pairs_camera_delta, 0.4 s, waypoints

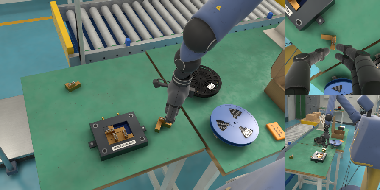R 102 70 925, -10 65 75, 27 -71 65, 16, tips 0 -20 176, 15 18 178, -15 18 178. Camera 805, 10 -65 -75

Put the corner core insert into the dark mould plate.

position x=-22 y=+5 z=+19 rotation rx=-0.1 ry=+1.9 rz=+2.0 grip=-1 thumb thumb_x=+0 thumb_y=+0 thumb_z=+0 index index_x=+0 index_y=+0 index_z=+0 middle middle_x=+0 middle_y=+0 middle_z=+0
